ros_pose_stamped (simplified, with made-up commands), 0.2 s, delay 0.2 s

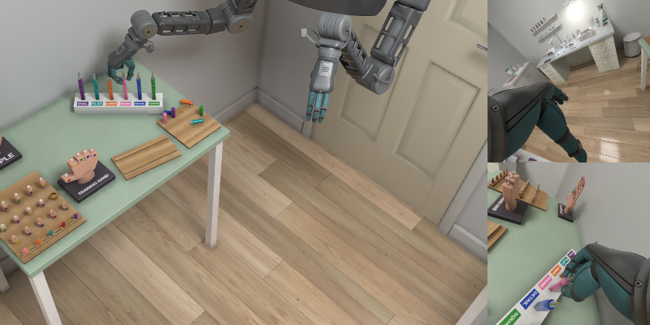R 247 -653 891, -6 9 -99, 49 -87 -10, 14, tips 15 32 124, 24 62 125, 6 61 125, -10 40 66. L 459 -2 1137, 0 0 -100, -100 0 0, 96, tips 15 12 123, 21 -106 124, 4 -106 125, -13 -107 122. Base. Camera 1718 -42 2301, -65 -7 -76, -19 98 7
right_pose: {position: {x: 0.2472, y: -0.6528, z: 0.8906}, orientation: {x: -0.966, y: -0.255, z: 0.019, w: 0.049}}
right_gripper: {position: 0.0143}
right_thumb: {thumb_x: 0.0145, thumb_y: 0.0323, thumb_z: 0.1237}
right_index: {index_x: 0.0240, index_y: 0.0623, index_z: 0.1252}
right_middle: {middle_x: 0.0057, middle_y: 0.0610, middle_z: 0.1246}
right_ring: {ring_x: -0.0097, ring_y: 0.0402, ring_z: 0.0658}
left_pose: {position: {x: 0.4595, y: -0.0022, z: 1.1369}, orientation: {x: 0.707, y: -0.707, z: 0.000, w: 0.000}}
left_gripper: {position: 0.0960}
left_thumb: {thumb_x: 0.0150, thumb_y: 0.0120, thumb_z: 0.1231}
left_index: {index_x: 0.0211, index_y: -0.1057, index_z: 0.1242}
left_middle: {middle_x: 0.0040, middle_y: -0.1062, middle_z: 0.1253}
left_ring: {ring_x: -0.0126, ring_y: -0.1069, ring_z: 0.1215}
base: {forward: 0.0000, left: 0.0000, turn_left: 0.000}

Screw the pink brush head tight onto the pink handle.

right_pose: {position: {x: 0.2473, y: -0.6537, z: 0.8908}, orientation: {x: -0.775, y: -0.630, z: 0.033, w: 0.041}}
right_gripper: {position: 0.0160}
right_thumb: {thumb_x: 0.0145, thumb_y: 0.0313, thumb_z: 0.1247}
right_index: {index_x: 0.0240, index_y: 0.0619, index_z: 0.1252}
right_middle: {middle_x: 0.0066, middle_y: 0.0625, middle_z: 0.1255}
right_ring: {ring_x: -0.0097, ring_y: 0.0403, ring_z: 0.0660}
left_pose: {position: {x: 0.4594, y: -0.0025, z: 1.1369}, orientation: {x: 0.707, y: -0.707, z: 0.000, w: 0.000}}
base: {forward: 0.0000, left: -0.0001, turn_left: 0.000}
